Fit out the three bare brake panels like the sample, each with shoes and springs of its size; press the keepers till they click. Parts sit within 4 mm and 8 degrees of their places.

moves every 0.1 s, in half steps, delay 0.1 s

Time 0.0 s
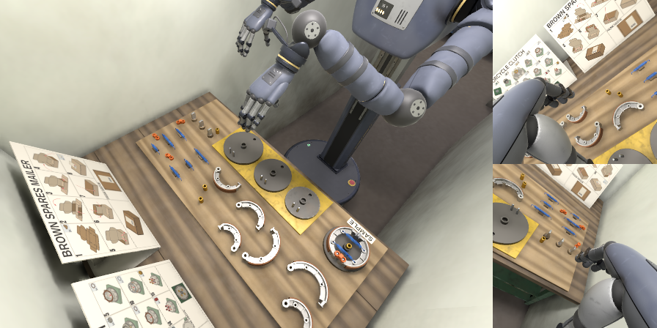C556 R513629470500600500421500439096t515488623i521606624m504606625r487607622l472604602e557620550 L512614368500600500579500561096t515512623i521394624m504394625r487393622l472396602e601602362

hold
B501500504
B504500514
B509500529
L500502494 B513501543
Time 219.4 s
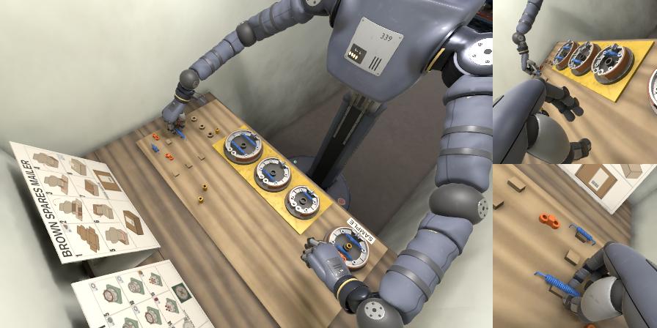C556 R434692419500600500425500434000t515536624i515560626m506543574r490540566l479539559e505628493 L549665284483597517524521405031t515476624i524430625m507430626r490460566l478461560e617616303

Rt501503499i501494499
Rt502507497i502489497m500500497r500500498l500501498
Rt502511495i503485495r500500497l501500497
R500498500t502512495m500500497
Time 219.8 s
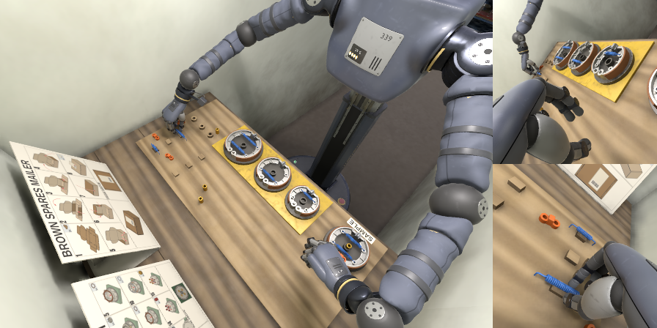C556 R434692419500600500425500434000t515538624i516559626m506543574r490540565l479539559e505628494 L549665284483597517524521405031t515476624i524430625m507430626r490460566l478461560e617616303

R502480499t501511496i501489496m500500497r500500497l501500497
R504458499t501507498i500493498m500500497r500500497
R519436493t501505499i500494498m500500497l500500498
R541426484m500500497r500501497l500501498
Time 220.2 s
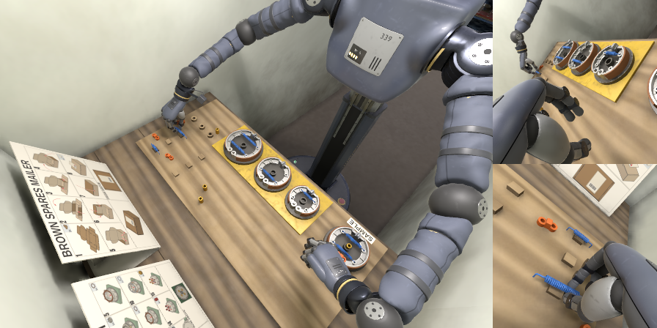C556 R434688419500600500425500434000t515538624i516558625m506544570r490540562l479539555e504627495 L549665284483597517524521405031t515476624i524430625m507430626r490460566l478461560e617616303

R566436472t501507498m500500497
R586458462t501509498i501492498m500500497
R596480456t501510497i501491497m500500497r500501498l500501499
R601494456t502511497i502490497l500501498
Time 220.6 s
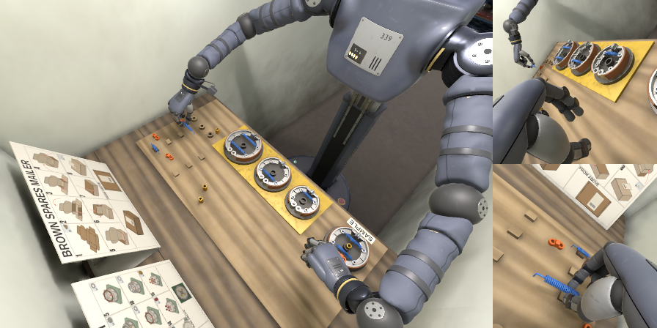C556 R447675413500600500425500434000t515537624i516558626m506544566r490541559l479540553e505624499 L549665284483597517524521405031t515476624i524430625m507430626r490460566l478461560e617616303

R603500455t501512496i502488496m500501498r500501498
R601500456t501513495i502487495m500501498
R601500456r499501499
R600500454t502513495r499501499
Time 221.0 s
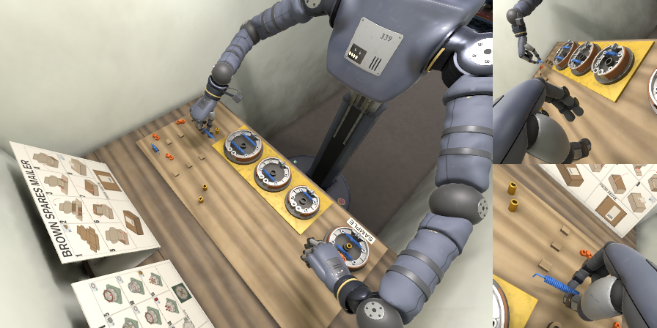C556 R469674403500600500425500434000t515538624i516558626m506545564r490542557l479541552e509631497 L549665284483597517524521405031t515476624i524430625m507430626r490460566l478461560e617616303

R600500454500502500500t502513496l500501499
R601500456e523544454
R603500455e526542451
R601500456
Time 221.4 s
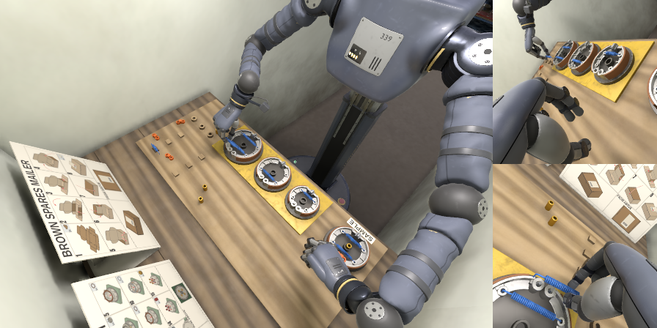C556 R491674393499600500424500435000t515538624i516558625m506545563r490543556l478542551e515640489 L549665284483597517524521405031t515476624i524430625m507430626r490460566l478461560e617617303

R601500456t502511496i502489496
R601500456t502512496i502488496
R600502454t502511496i502489496
R598504455t501510497i501491497
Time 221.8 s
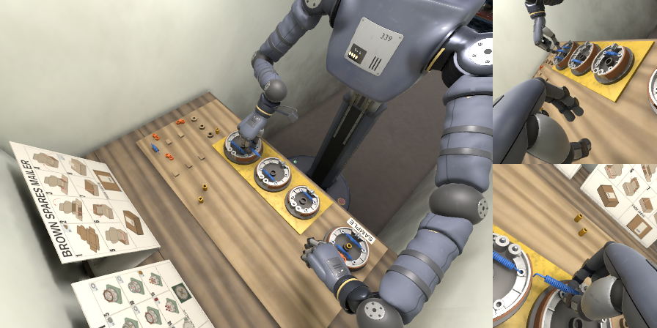C556 R512674383499600500424500435000t515538624i516558625m506545563r490543556l478542551e523650477 L549665284483597517524521405031t515476624i524430625m507430626r490460566l478461560e617616303

R590514460501500497500t501508497i501492497e543528446
R574524469t501506498i501494498m500500501l500499501e537520462
R545534482t501507498i501493498r500500501e526512485
R519536493t501506498i501494498m500499502l501499502
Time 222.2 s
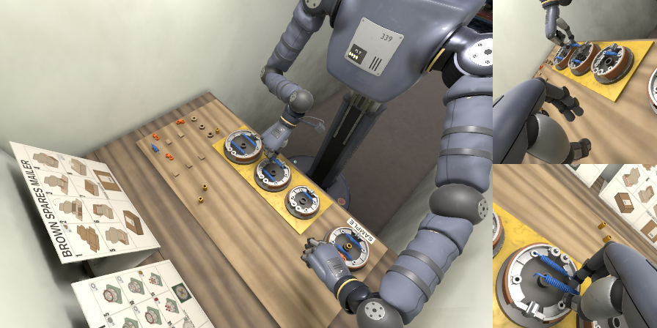C556 R531677374500600500424500435000t515538624i516558625m506545563r490543556l478542551e532656465 L549665284483597517524521405031t515476624i524430625m507430626r490460566l478461560e617616303

R504524499r500499502
Rm500500502
Rm500500501
hold
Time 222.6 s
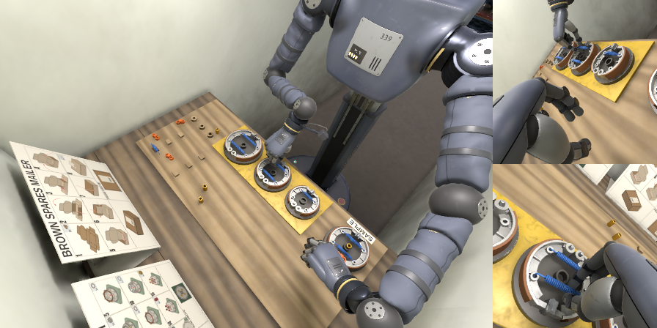C556 R533682373500600500424501435000t515538624i516558625m506544565r490542558l478541553e534657465 L549665284483597517524521405031t515476624i524430625m507430626r490460566l478461560e617616303

R501498502498500501500
R501498502496502501500
R501500504494506500500
R501500504493508498500
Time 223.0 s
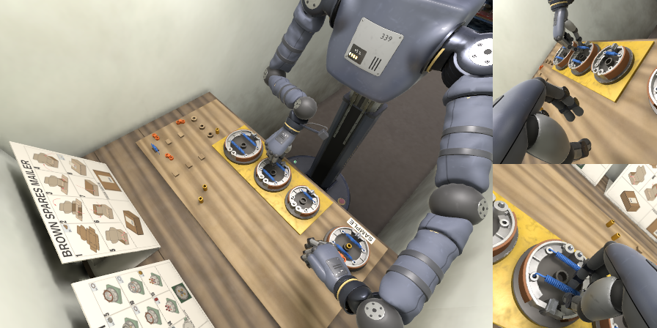C556 R534682373500600499423499436000t515538624i516558625m507544565r490542558l478541553e535657466 L549665284483597517524521405031t515476624i524430625m507430626r490460566l478461560e617616303

R500500504494508500500
hold
R501502502
R500506500
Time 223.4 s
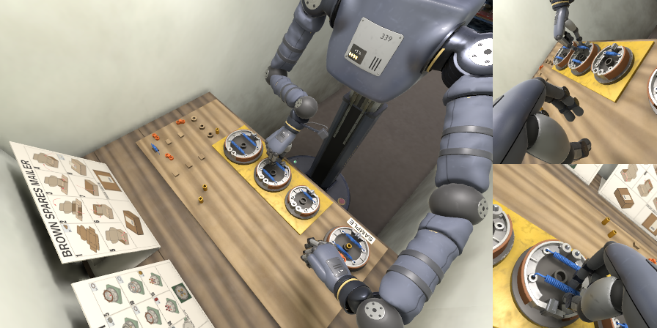C556 R534682374500600495421497439000t515538624i516558625m507544565r490542558l478541553e536657468 L549665284483597517524521405031t515476624i524430625m507430626r490460566l478461560e617616303

R500508500
R500508500
R500508500
R501508502
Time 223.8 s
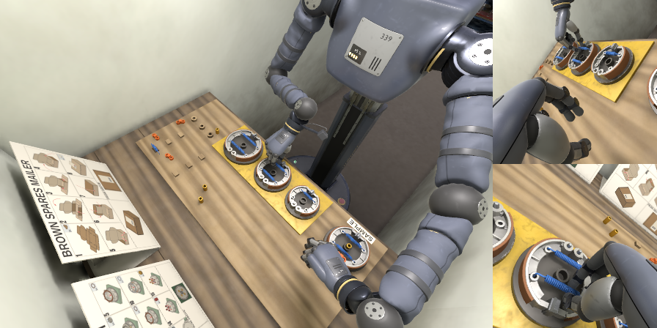C556 R534684374500600495421497439000t515538624i516558625m507544565r490542558l478541553e537657468 L549665284483597517524521405031t515476624i524430625m507430626r490460566l478461560e617616303

R501508502
R500506500
hold
hold
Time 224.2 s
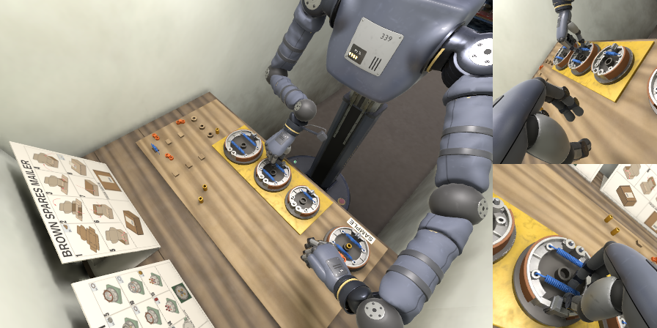C556 R534685374500600495421497439000t515538624i516558625m507544565r490542558l478541553e537657469 L549665284483597517524521405031t515476624i524430625m507430626r490460566l478461560e617616303

hold
Rt501503499i501497499
Rt500499500i500499500
Rt500498500i500501500
Rt500497500i499503500
Rt500496500i499504500
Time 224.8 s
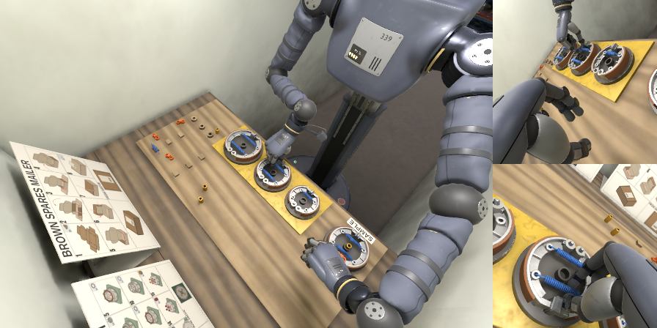C556 R534685374500600495421497439000t515536624i516559626m507544565r490542558l478541553e537657469 L549665284483597517524521405031t515476624i524430625m507430626r490460566l478461560e617616303

hold
Ri500501500
Rt501497500
hold
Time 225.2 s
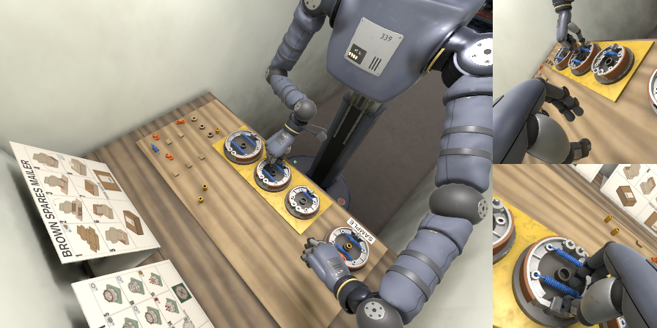C556 R534685374500600495421497439005t514533624i515562626m507544566r490542558l478541553e537657469 L549665284483597517524521405031t515476624i524430625m507430626r490460566l478461560e617616303

hold
R500488500
R500468500t501499501
R482456503
R451456511m500500502r500500502l500499502e462486502
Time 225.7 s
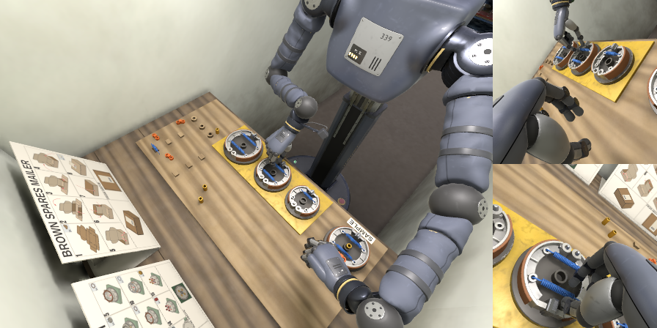C556 R533681374500600495421497439007t515531624i516562626m507544566r490542558l478541553e537657468 L549665284483597517524521405031t515476624i524430625m507430626r490460566l478461560e617616303

R420468516502498499500l500499504
R400484520m500497505r501497504
R392494521m500498505r500498504l500500503
R390498522
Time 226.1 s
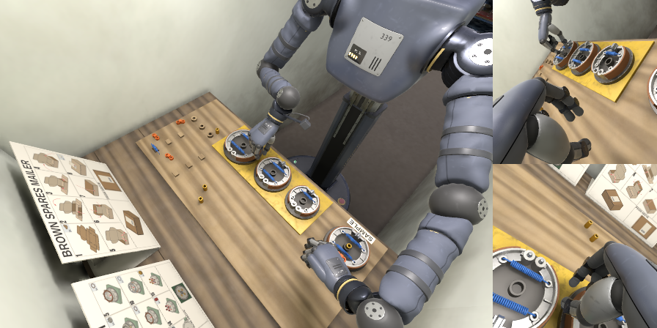C556 R516675378500600496421498438006t515531625i516562626m507542569r490540562l478540556e527653471 L549665284483597517524521405031t515476624i524430625m507430626r490460566l478461560e617616303

R392500521502498499500r500500502l500500502
R392500521m500501502r500500502e450462532
R393500523e453460529
R391500524501500502500
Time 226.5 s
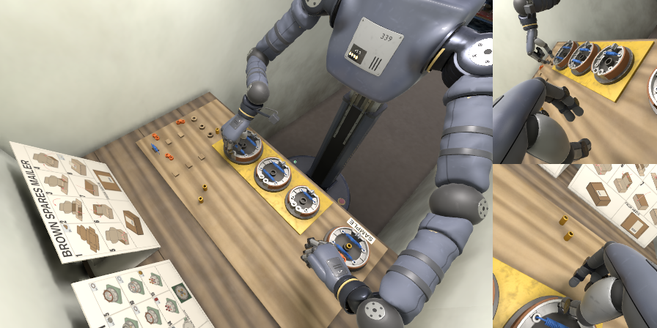C556 R492675383501600497422499437006t515531625i516562626m507542572r490540565l478540558e517646478 L549665284483597517524521405031t515476624i524430625m507430626r490460566l478461560e617616303

R393500523501498502500m500501501r500501501l501499501
R392500521
R392500521
R392500521502500499500m499500501
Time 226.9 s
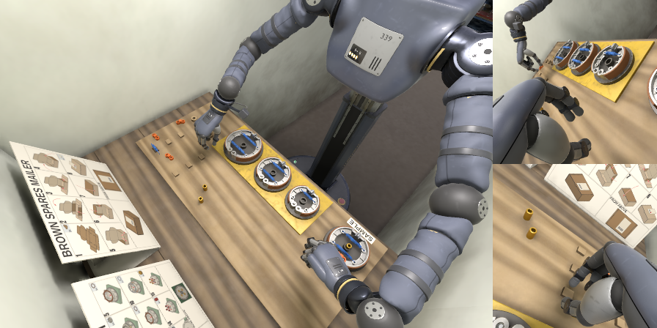C556 R469675388500600497423499437007t515531625i516562626m507543574r490540566l479539559e509638482 L549665284483597517524521405031t515476624i524430625m507430626r490460566l478461560e617616303

R392500521
R392500521501498502500
R392500521
R393500523501498502500
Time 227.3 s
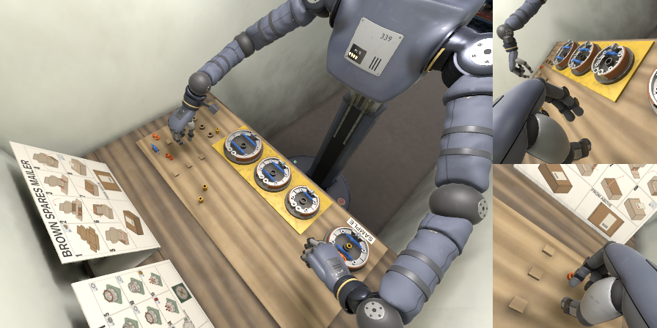C556 R446676393501600498423500436006t515531625i516562626m506543574r490540566l479539560e502633481 L549665284483597517524521405031t515476624i524430625m507430626r490460566l478461560e617616303

R393500523
R392502521t500499500
R400508518
R412516517503498501500
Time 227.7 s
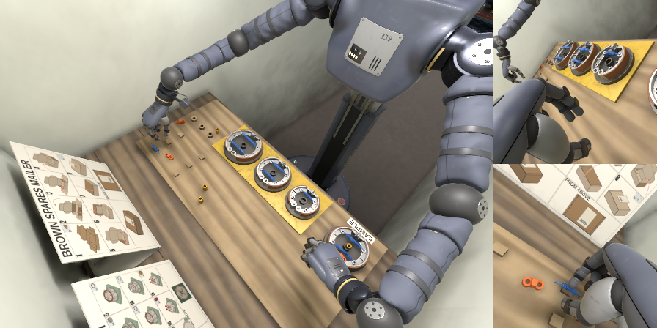C556 R422676398501600499424500435007t515531625i516562626m506543574r490540566l479539560e496627474 L549665284483597517524521405031t515476624i524430625m507430626r490460566l478461560e617616303

R436526512
R468534506
R490530502
R499516503
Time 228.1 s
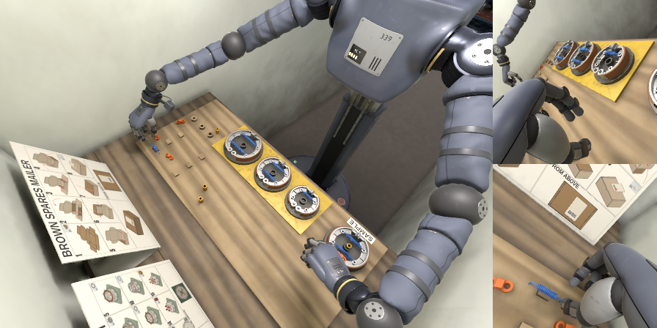C556 R411682400501600500424500434007t515530625i516562626m506543574r490540566l479539560e492624464 L549665284483597517524521405031t515476624i524430625m507430626r490460566l478461560e617616303

hold
hold
hold
R507510491t500498500i499502500
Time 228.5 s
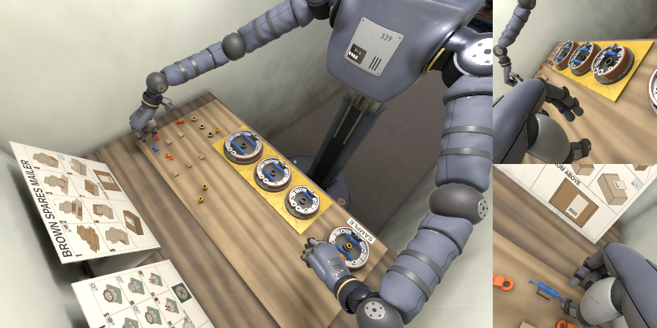C556 R411683401500600500424500435007t515530625i516562626m506543574r490540566l479539560e492625463 L549665284483597517524521405031t515476624i524430625m507430626r490460566l478461560e617616303

R513520484
R515526483
R510524487i500501500
R507524491500498500500
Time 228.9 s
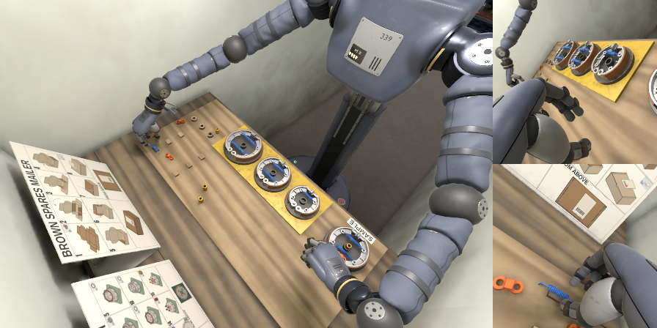C556 R413687398500600500424500435010t515529625i515564626m506543575r490540566l479539560e493626461 L549665284483597517524521405031t515476624i524430625m507430626r490460566l478461560e617616303

R503522497
R502520499
R501514497
R502508499
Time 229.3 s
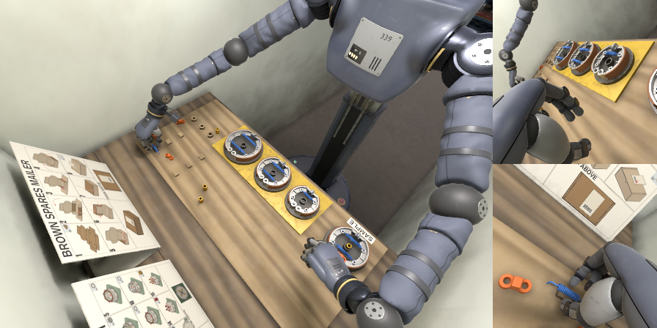C556 R414692397500600500425500434010t515529625i515564626m506543575r490540566l479539560e494627459 L549665284483597517524521405031t515476624i524430625m507430626r490460566l478461560e617616303

hold
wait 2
Rt500506500i500495500
hold
Rt500506500i500494500
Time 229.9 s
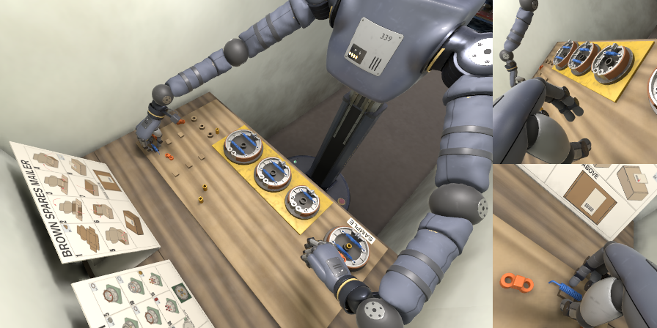C556 R414692397500600500425500434009t515529625i515563626m506543575r490540566l479539560e494628459 L549665284483597517524521405031t515476624i524430625m507430626r490460566l478461560e617616303

Rt500505500i501494500
Rt500505500i500499500
R500500500t500505500
Rt500504498i501493498m500500499
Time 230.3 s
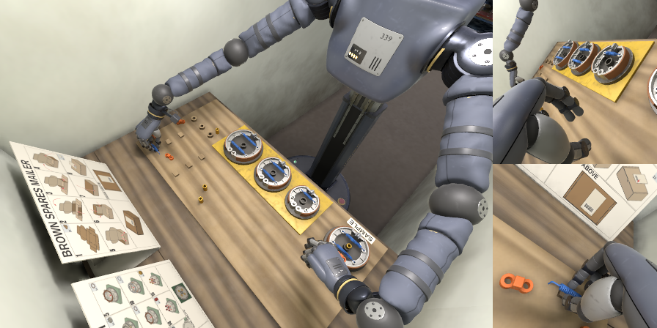C556 R414692397500600500425500434000t515536625i516558626m506543574r490540566l479539560e494628459 L549665284483597517524521405031t515476624i524430625m507430626r490460566l478461560e617616303

Rt501508497i502487496m501500497r500500498l500500498
Rt501512495i503483494r500500497l501500497
Ri503486495m500500497
R500490500t501513495i502486495m500500497r500500497l501501497
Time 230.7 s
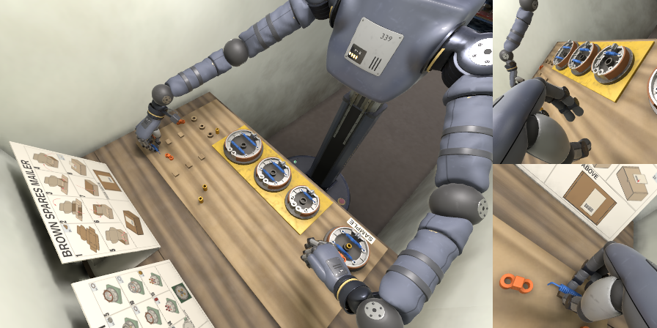C556 R414692397500600500425500434000t515536624i516557626m507543572r490540564l479539558e494627459 L549665284483597517524521405031t515476624i524430625m507430626r490460566l478461560e617616303

R503470501m500500497r500500497
R510448498499500503500t502513496m500500497l500500498
R526430490497500503500m500500497r500500497l500500498
R550430480495500504500
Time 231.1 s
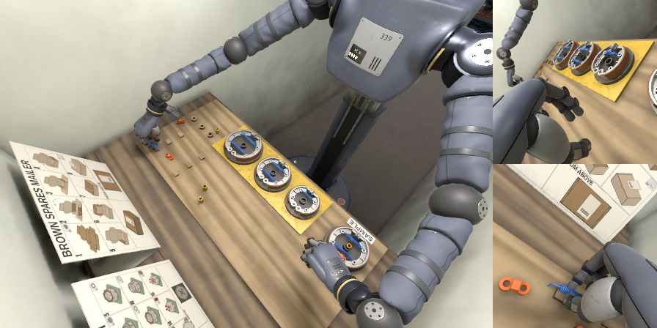C556 R415686396500600500425499434000t514537624i516556626m506543569r490540561l479540555e494627462 L549665284483597517524521405031t515476624i524430625m507430626r490460566l478461560e617616303

R576446470495500504500m500500497r500501497l500501498
R593470463497500503500e520518539
R598486459495500504500m500500497l500501498e522522528
R599496457495500504500m500501498r499501498
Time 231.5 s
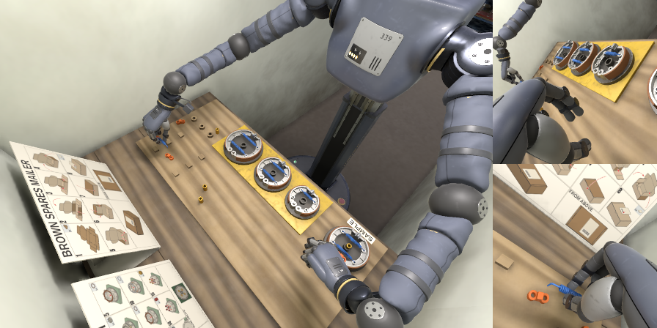C556 R429675390496600497425495434000t515536624i516556626m506544566r490541558l479540553e497630472 L549665284483597517524521405031t515476624i524430625m507430626r490460566l478461560e617616303

R600500458495500504500
R600502458495500504500
R600502458495500504500t503514495m500501499r500502499l500501499
R600502458497500503500
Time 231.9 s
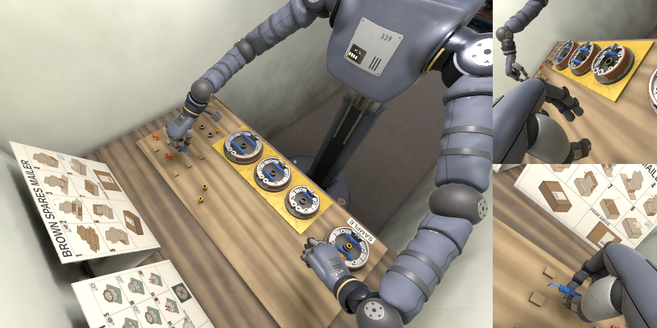C556 R450674381492599493425489435000t515536624i516556626m507545564r490542556l478541551e504636474 L549665284483597517524521405031t515476624i524430625m507430626r490460566l478461560e617616303

R600500458498500505500
R600500458496500506500
R600502458495500504500
R600502460495500504500e540530471
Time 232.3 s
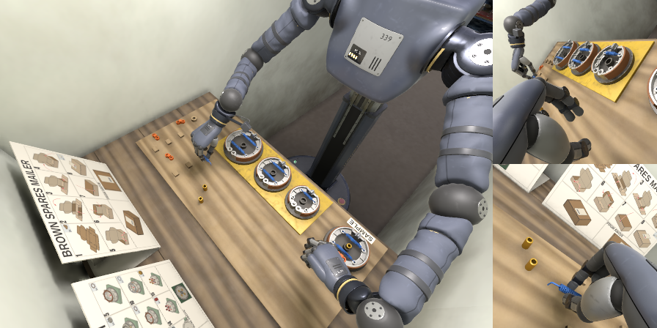C556 R471674372488599490425485435000t515537624i516556626m507546563r490543556l478542551e512644470 L549665284483597517524521405031t515476624i524430625m507430626r490460566l478461560e617616303

R600500458495500504500e541528467
R598500459495500504500e545530463
R598502459496500506500e548530459
R600502460498500505500e550528459
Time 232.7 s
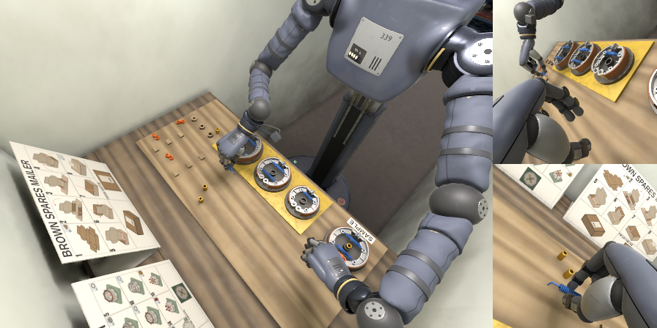C556 R492674362485598487426480436000t515537624i516556626m507546563r490543556l478542551e521651463 L549665284483597517524521405031t515476624i524430625m507430626r490460566l478461560e617616303

R600500460497500503500e554524457
R600500458495500504500e556520456
R600502458496500506500e558516456
R599502461496500506500e558514456
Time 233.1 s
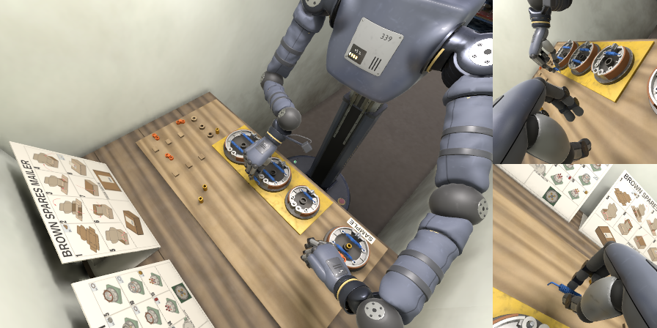C556 R514675353481597484426475437000t515537624i516556626m507546563r490543556l478542551e532656454 L549665284483597517524521405031t515476624i524430625m507430626r490460566l478461560e617616303

R599502461495502504500e558510456
R600502460495500504500
R600504458496500506500e555502455
R592510461495500504500e530494451
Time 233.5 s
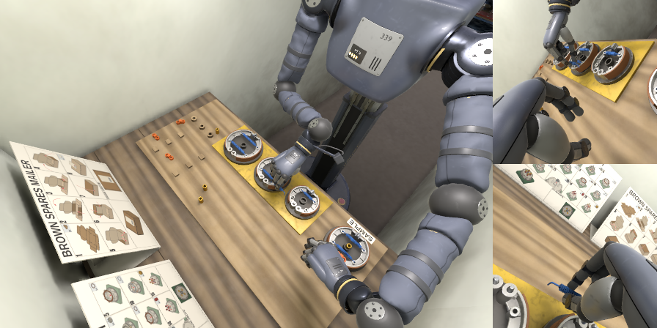C556 R535675344477595481427470438000t515537624i516556626m507546563r490543556l478542551e545659444 L549665284483597517524521405031t515476624i524430625m507430626r490460566l478461560e617616303

R579520467497500503500e504488451
R554530479497500503500e489488461
R526538490e480490478
R507530497e481492490
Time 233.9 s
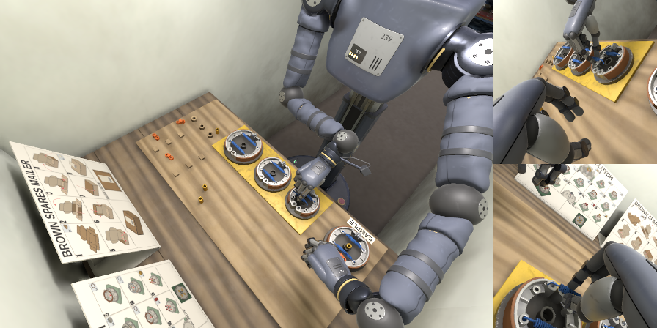C556 R552679336473594479428466440000t515537624i516556626m507546563r490543556l478542551e548657434 L549665284483597517524521405031t515476624i524430625m507430626r490460566l478461560e617616303

R503514501e490496495
hold
R501500502500500500500
R498500501
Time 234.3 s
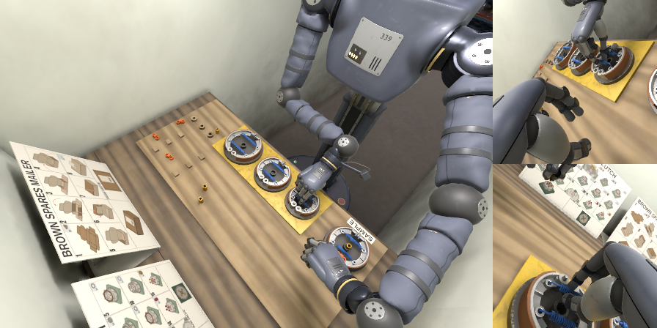C556 R553683336474594478428466440000t515537624i516556626m507546563r490543556l478542551e545656433 L549665284483597517524521405031t515476624i524430625m507430626r490460566l478461560e617616303

R498500501499502503500
R500498500498504505500e496496491
R503498501498506507500
R501496502497506508500e492494486
